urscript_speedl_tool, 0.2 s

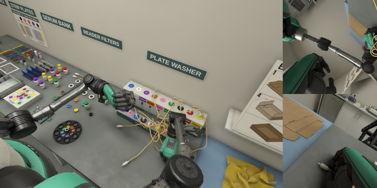R 200 758 313, 18 98 -9, -45 0 -89, 6, tips 18 32 106, 18 63 108, 6 43 74, -10 40 66, -21 39 60. L 8 474 442, 99 -10 4, -4 0 100, 6, tips 17 -32 106, 18 -62 108, 6 -44 74, -10 -40 66, -21 -39 59. Base. Camera 754, 5 70 71, 100 -7 0

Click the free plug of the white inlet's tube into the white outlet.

speedl(in_tool([0.000, 0.000, 0.004, 0.00, 0.00, 0.00]), a=5) # right
rq_move(241) # right
set_thumb([-0.002, 0.005, -0.001]) # right
set_index([0.000, -0.008, 0.000]) # right
set_middle([0.000, 0.000, 0.000]) # right
set_ring([0.000, 0.000, 0.000]) # right
set_little([0.000, 0.000, 0.000]) # right
speedl(in_tool([0.000, 0.000, 0.000, 0.00, 0.00, 0.00]), a=5) # left
rq_move(239) # left
set_thumb([0.000, 0.000, 0.000]) # left
set_index([0.000, 0.000, 0.000]) # left
set_middle([0.000, 0.000, 0.000]) # left
set_ring([0.000, 0.000, 0.000]) # left
set_little([0.000, 0.000, 0.000]) # left
set_base([0.000, 0.000, 0.00])
